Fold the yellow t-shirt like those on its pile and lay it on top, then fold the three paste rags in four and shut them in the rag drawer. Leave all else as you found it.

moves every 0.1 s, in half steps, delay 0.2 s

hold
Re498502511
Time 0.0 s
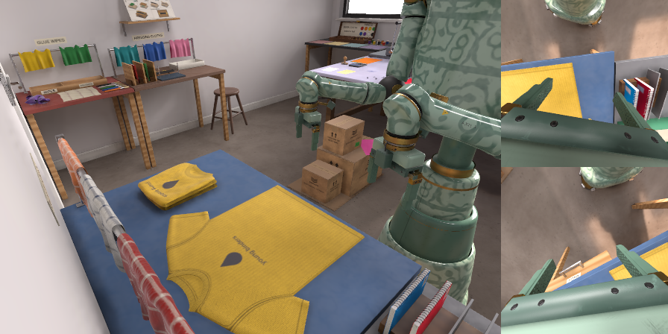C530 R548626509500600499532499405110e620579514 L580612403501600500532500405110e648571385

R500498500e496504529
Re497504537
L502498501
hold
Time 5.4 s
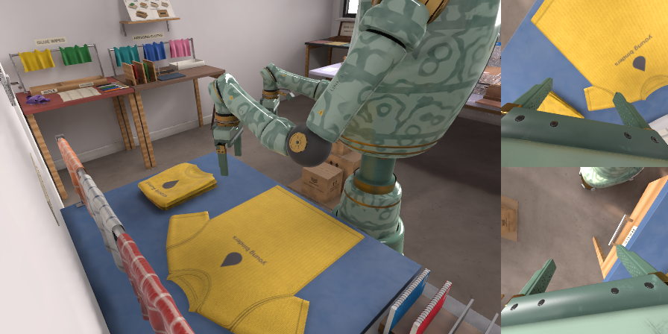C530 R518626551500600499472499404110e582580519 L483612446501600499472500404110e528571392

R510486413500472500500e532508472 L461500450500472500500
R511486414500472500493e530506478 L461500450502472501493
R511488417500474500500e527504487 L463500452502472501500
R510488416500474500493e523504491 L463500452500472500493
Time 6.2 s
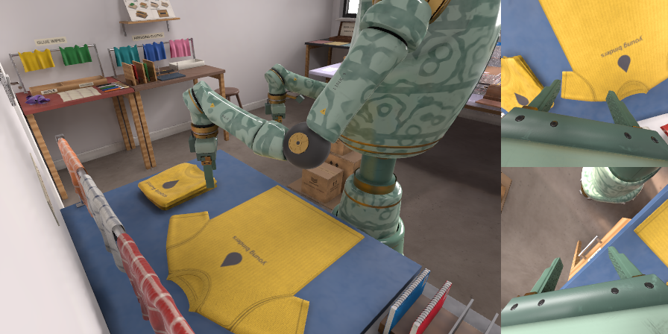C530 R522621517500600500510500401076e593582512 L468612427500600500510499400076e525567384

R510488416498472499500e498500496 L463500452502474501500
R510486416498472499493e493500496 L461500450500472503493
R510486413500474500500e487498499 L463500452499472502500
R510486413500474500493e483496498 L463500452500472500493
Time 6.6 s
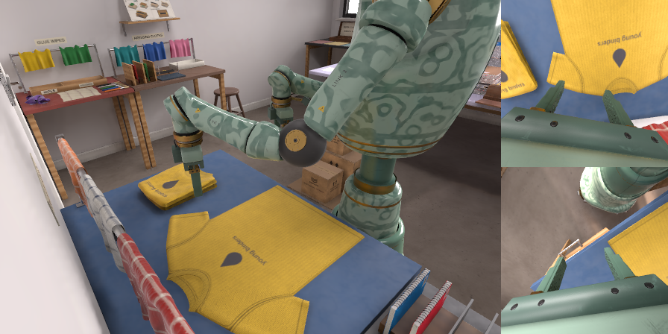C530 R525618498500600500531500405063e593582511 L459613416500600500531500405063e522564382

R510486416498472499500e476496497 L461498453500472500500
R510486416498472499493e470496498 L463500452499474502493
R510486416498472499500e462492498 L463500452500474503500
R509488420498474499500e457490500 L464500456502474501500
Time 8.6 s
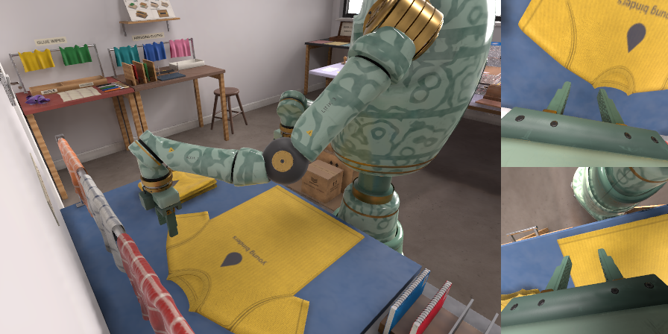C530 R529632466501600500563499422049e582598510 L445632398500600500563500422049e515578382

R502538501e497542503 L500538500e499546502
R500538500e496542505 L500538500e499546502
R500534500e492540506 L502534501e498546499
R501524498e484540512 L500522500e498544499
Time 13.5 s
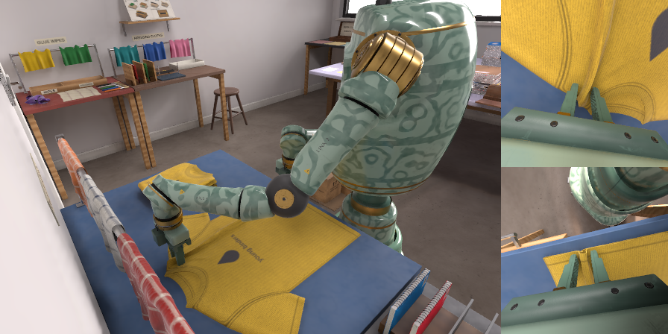C530 R530656465500600499563500422017e586613510 L446657398500600500563500422016e516595383

hold
R500504503500498500496 L500506500500500500497
hold
hold
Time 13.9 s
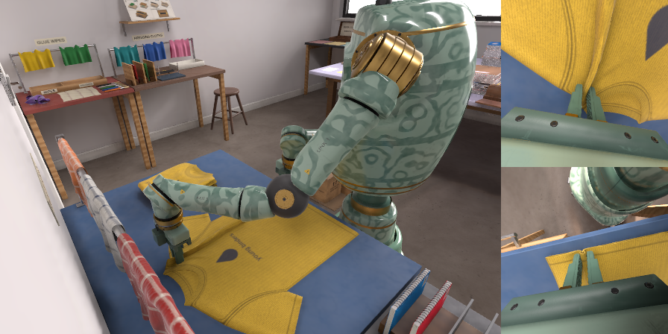C530 R530656465500600500563500422006e586613510 L446657398500600500563500422006e516595383

hold
R502506501
hold
hold
hold
hold
R502504501
hold
hold
R502506501
hold
hold
hold
R502504501
hold
hold
R502506501
hold
hold
hold
hold
R502504501
hold
hold
R502506501
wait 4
R502504501
hold
hold
R502506501
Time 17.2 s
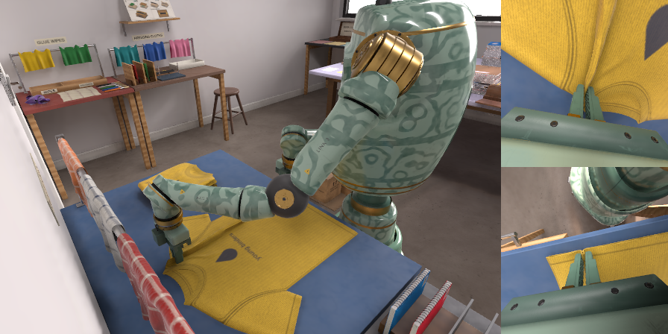C530 R530656465499600500563500422006e586613509 L446657398500600500563500422006e516595383

hold
hold
hold
hold
R502504501
hold
hold
R502506501
hold
hold
hold
R502504501
hold
hold
R502506501
hold
hold
hold
hold
R502504501
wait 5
R502488501503502500500 L503486500502500501500
R500470503504502501500 L503470500505500504500
R499460502506500502500 L500460500506500505500
R497460503507500504495e462494522 L500458500506500505500
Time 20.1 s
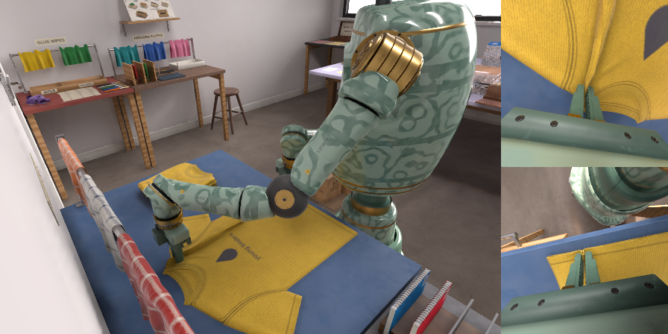C530 R530654465499600501562501422005e585613510 L446655398499600501563501422005e517596381

R496460505508498507500e457492529 L500458500508500507500
R495458506509498508500 L500458500509498508500
R495458506510498506500 L501458498510498506500
R493458505509496508500e426472536 L503460497510496506500
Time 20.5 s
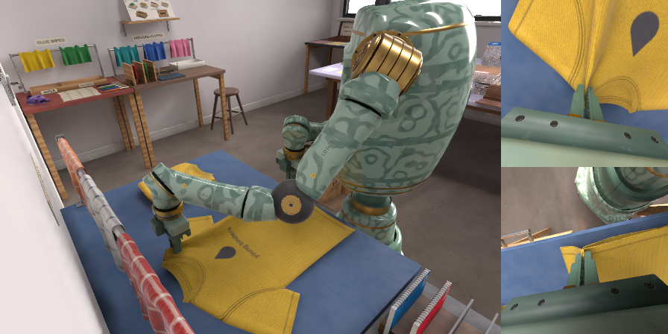C530 R530644466494600507563509423004e575611516 L446645398493600507563510423005e520596378

R490456502509496508500e400452548 L503460497509496508500
R492460506509498505500e397442545 L504462498508498507500
R496476507506500502500e439462527 L501476498506500502500
Re482488508 L500494500503500500500
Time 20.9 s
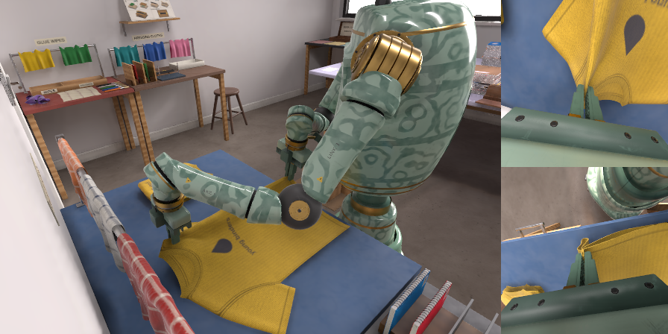C530 R528636467488598514564518425004e556602525 L447637397488598513564518425005e522596374

hold
hold
hold
hold
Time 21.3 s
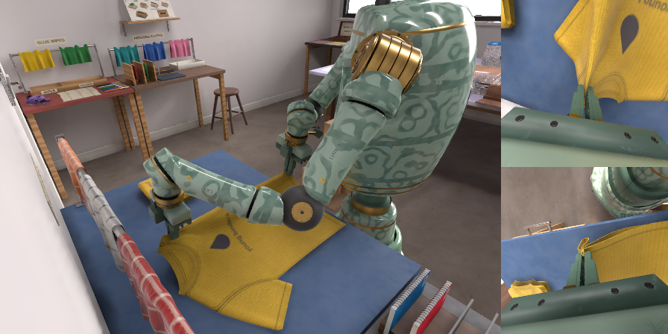C530 R528634467488598515564519426004e554600526 L447635397487598515564519426005e522596374

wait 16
R493482508503496505500 L502482501505498504500
R484466515506494508500 L500466503506494508500
R481462518508494507500 L497462503506494508500
R481462518508494507500 L496462505508494507500
R481462518508494507500 L497462503508494507500
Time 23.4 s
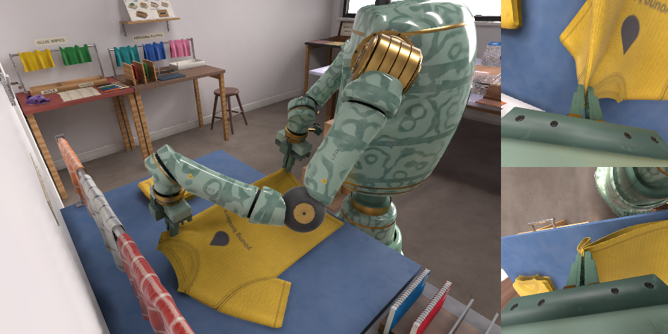C530 R525628470483597518565525429004e546593529 L446629398483597518565525428005e523596372

R481462518508494507500 L499462504509494508500
R480462520508494507500 L499462504509494508500
R480462520508494507500 L497462503508494507500
R480462520509494508500 L497462503508494507500e500500500
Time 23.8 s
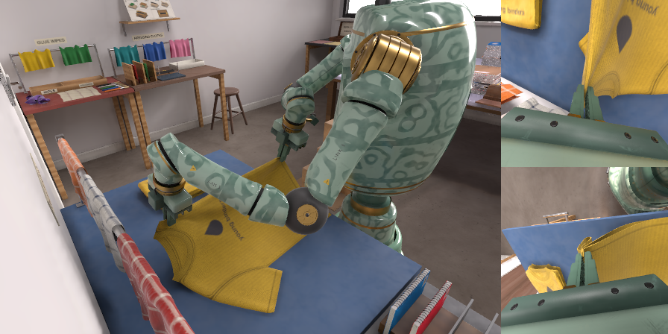C530 R521621474477595522567532433004e536583533 L446622398477595523567532433005e524596370

R481462518508494509500 L499464504508494507500
R481462518506494508500 L499464504506492508500
R480462520508494507500 L497462503506492508500
R479464521508492507500 L497464503506494508500
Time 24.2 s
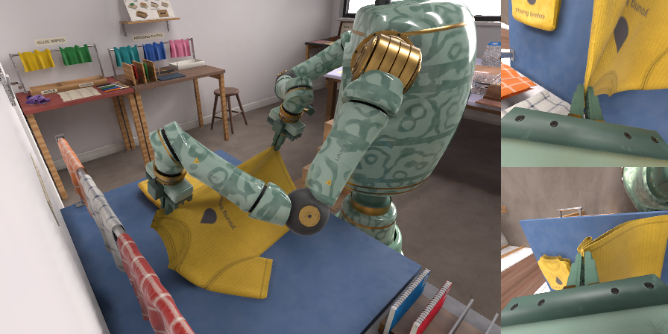C530 R517613478470592526568540438004e531572536 L445614399471592526568539438005e524595369

R480464520506492508500 L499464504506494508500
R482464521508494509500 L500464506506492508500
R480464523508494509500 L502464504506492508500
R480464523506492508500 L502466504506494508500e502502501
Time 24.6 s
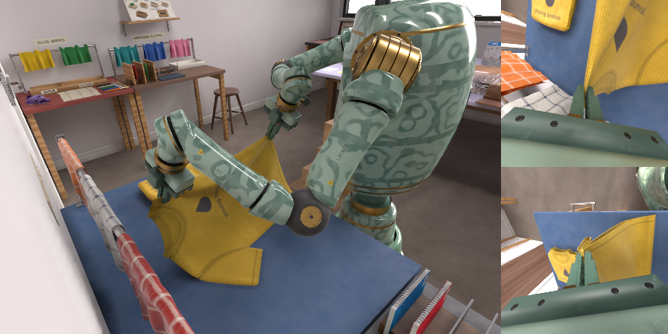C530 R512604484462588529569548445004e527563539 L445605400462588529569547445005e524594367

R479464521506492508500 L503464505506494508500e500502503
R480464523506492508500 L502464507506492508500
R482464521506492508500 L503466505506492508500
R480464523508494509500 L503464505506494508500
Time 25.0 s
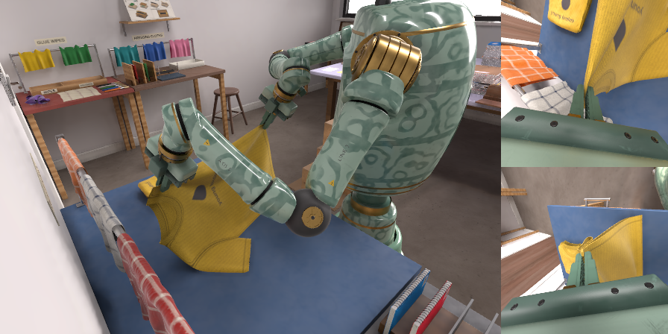C530 R507597488456585530569553451004e527556544 L445598401456585530568553450005e524594367

R480464523508494509500 L503464505506494508500
R479464521506492508500 L503464505506492508500
R479464521506492508500 L505466507506492508500e497500503
R482464521505492507500 L505466507505492507500e495498503
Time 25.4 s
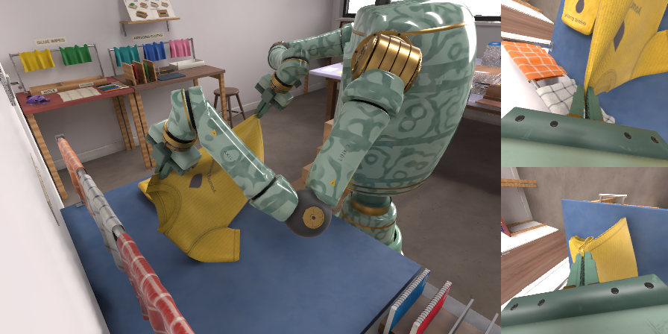C530 R503590493449580532568560457004e527550548 L445590402449580532568560457005e524593366

R482464521503492505500e509480526 L506466505503492505500e491492498
R480466523503492505500e512484526 L508466507502492504500e491488492
R480466523503492505500e512488526 L508466507502492504500e489486491
R479464521502492504500e513490525 L509464505502492504500e489486491
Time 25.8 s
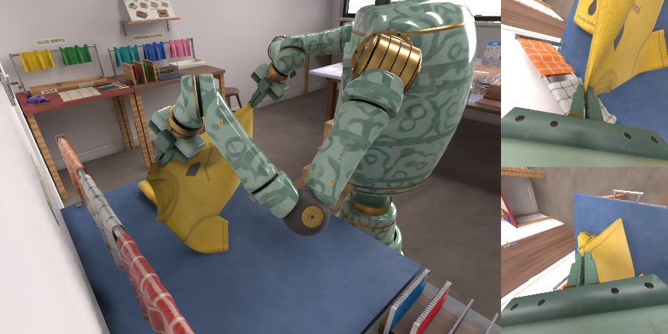C530 R498582497444577531567564463004e529546554 L446583404443577531567564463005e522592366

R480466520502492504500e513492525 L510466506502492504500
R482466521503492505500 L509466508503492505500
R482466521503490505500 L509466508503490505500
R479466521503492505500 L512466508502490504500
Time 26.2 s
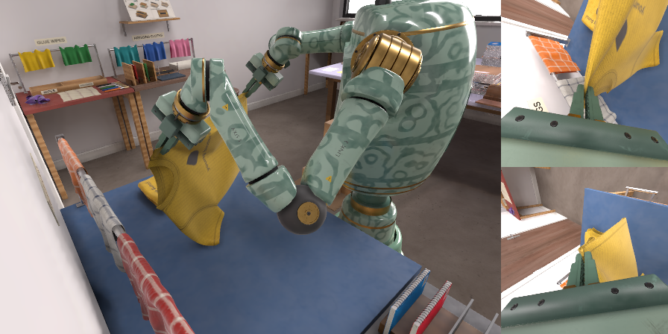C530 R493575502439575528568567469004e532544559 L448575405439574528567567468005e520589364

R479466521503492505500 L512464508502492504500
R480466523503492505500 L510466506502492504500
R482468521503492505500 L510468506503492503500e485482493
R489480512 L509480505503496503500e491490498
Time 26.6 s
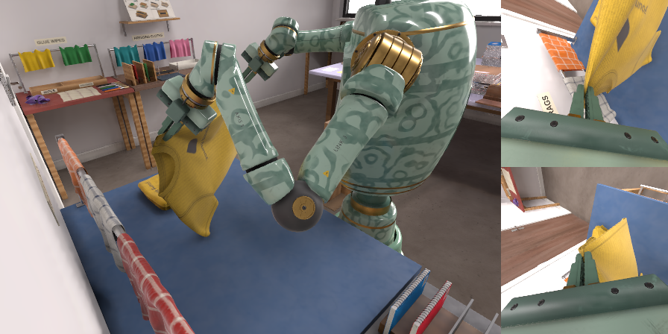C530 R489567507435572525567569475004e535544563 L450568407435572524567570474005e517584360

Le498498499
R500498500
hold
hold
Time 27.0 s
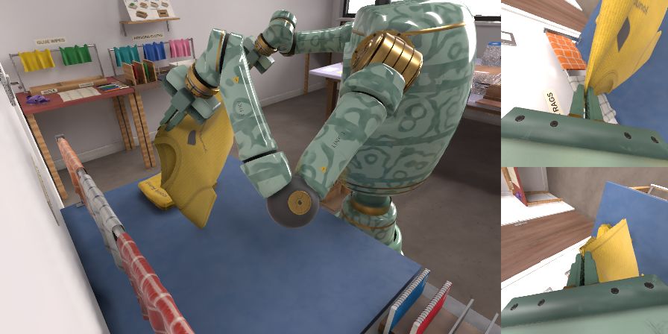C530 R486564509433570524567571477004e535545564 L451565408433570523566571477005e516582360

hold
hold
hold
hold
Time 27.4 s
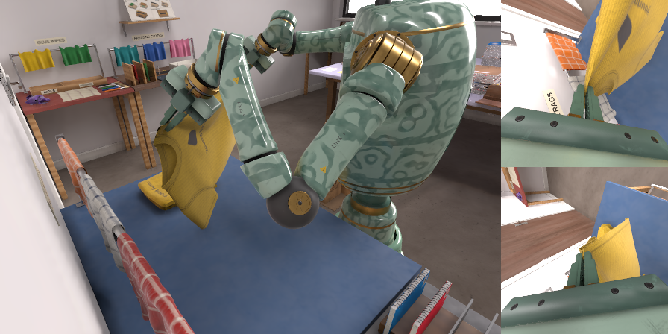C530 R486564509433570524567571477004e535545564 L451565408433570523566571477005e516583360

hold
hold
hold
hold
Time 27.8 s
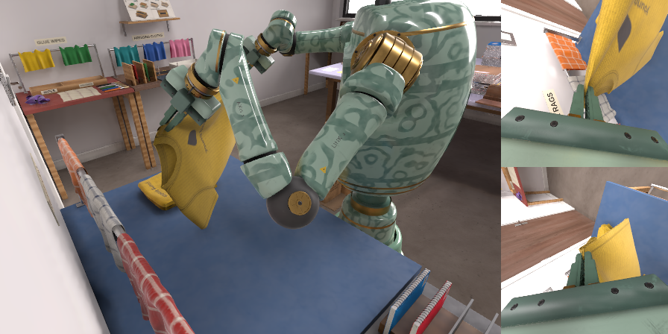C530 R486564509433570524567571477004e535545564 L451565408433570523566571477005e516583360

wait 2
B500499503
B501498511
B502495521
B503493530
B504491539
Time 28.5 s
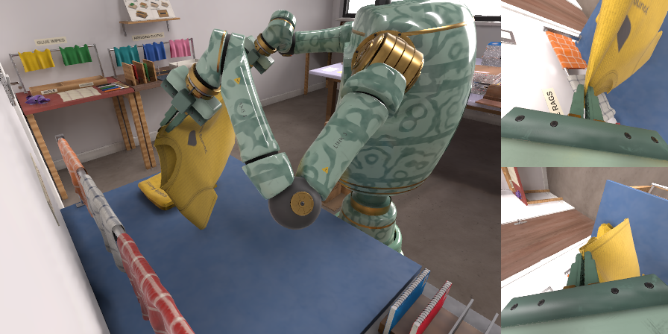C530 R485564506432570521567571479004e532545564 L453565404432570521567571479005e519583359

B504489547
B505487556
R503498500 B506486562
B507485568
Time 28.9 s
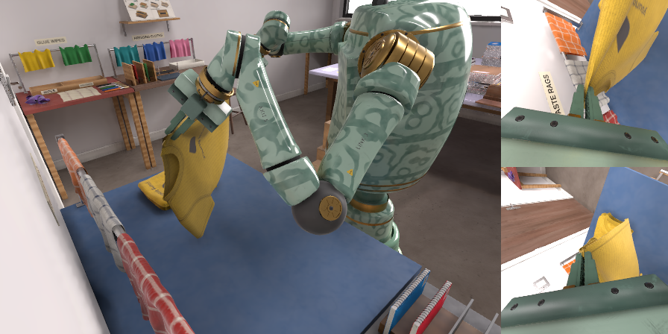C530 R479564497430570513569571488004e516545559 L460565392430570513569571488005e534583354

B507484573
B507483575
B508482579
B508482578
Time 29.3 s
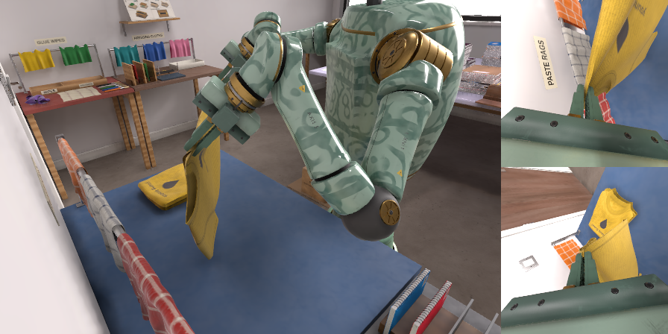C530 R471564479429570498570571503004e494545546 L475565372429570498570571503005e556583351

B508482578
B508483577
B507483574
B507484570
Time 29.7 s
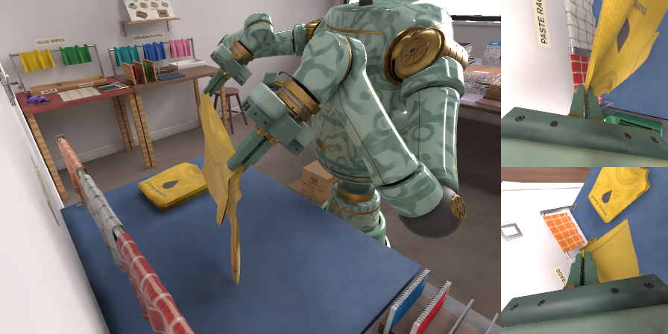C530 R467564457432570481568571520004e473545528 L497565354432570480567571519005e581583353

B506486564
B505487558
B505488549
B504490542
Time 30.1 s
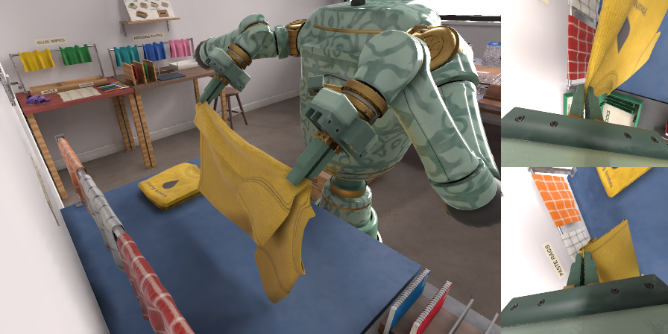C530 R469564436438570466561571534004e460545510 L522565343438570465561571534005e600583360

B503493533
B502495524
B501496514
hold
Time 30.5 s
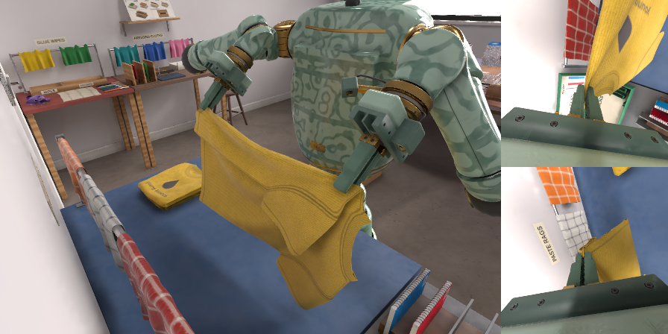C530 R471564427442570459557571541004e455545499 L533565339442570459557571541005e610583365

hold
hold
hold
hold
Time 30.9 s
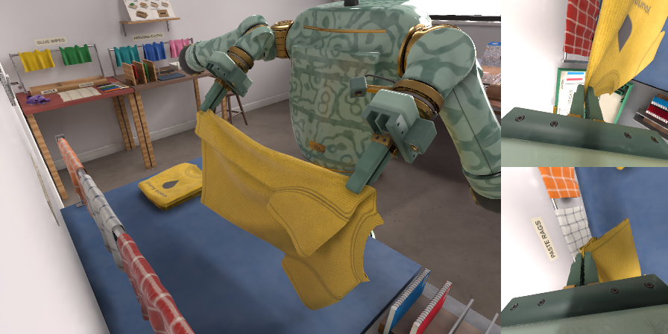C530 R472564426442570459557571541004e454545498 L534565339442570458557571541005e611583365

hold
hold
hold
hold
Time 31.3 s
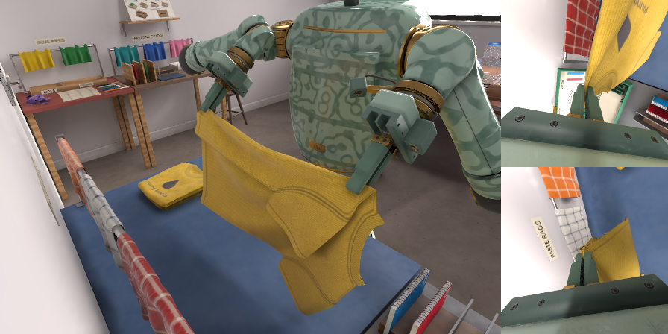C530 R472564426442570459557571541004e454545498 L534565339442570458557571541005e611583365

hold
hold
hold
hold
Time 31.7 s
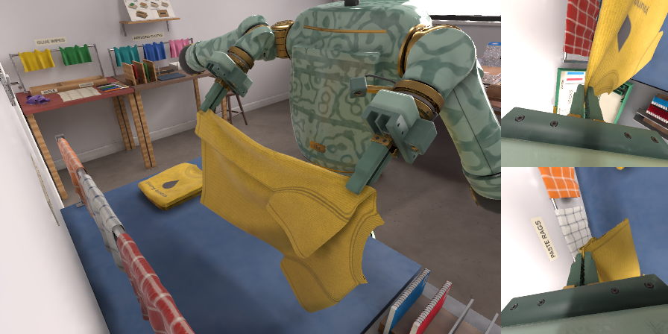C530 R472564426442570459557571541004e454545498 L534565339442570458557571541005e611583365

hold
hold
hold
hold
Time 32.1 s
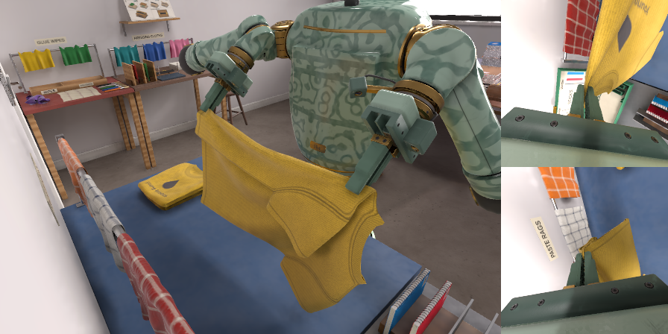C530 R472564426442570459557571541004e454545498 L534565339442570458557571541005e611583365

hold
R483492496 L486492498
R464486490500498500500 L473484495500498500500
R454486489 L466484494
R455486490500498500500 L466486494500498500500
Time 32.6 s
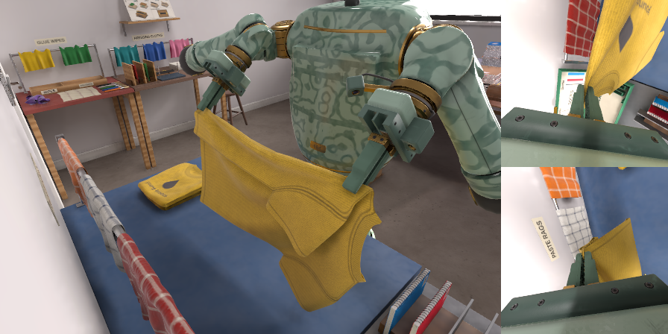C530 R468562425443571459557571542004e454547499 L531563339443570458557571542005e608581364

R458488490 L467488495500498500500e460492494
R461490490499498502500 L467490495500498500500e459496499
R458492490e507530501 L466490494e462496501
R458494490500498503500e508530499 L466492494499498502500
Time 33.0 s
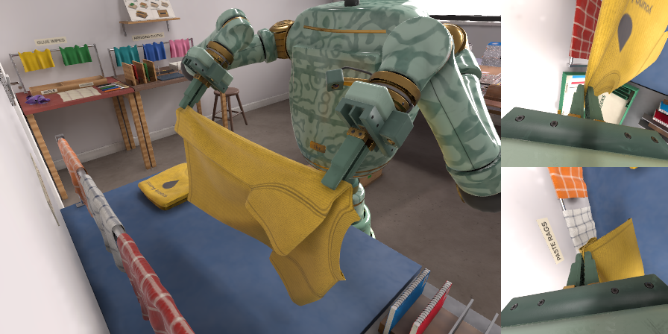C530 R457560422444571457556571543004e455552501 L522561337444571457556571543005e599578362

R460496491502498501500e506524500 L464494495
R458496490500498500500e506522500 L463494494500498500500
R458496490e507522498 L464496493500496500500
R460496491499498502500e508520497 L463496494
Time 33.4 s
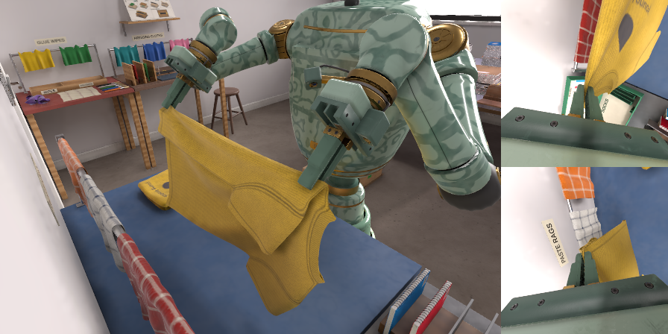C530 R449559419444571457556570544004e456558500 L515560336444571457556571543005e590577362

R460498491e509524492 L463496494
R457498492500498500500e513526488 L461498493500498500500
R453502491e516526485 L457502492
R450506491e517524483 L451504492499500502500
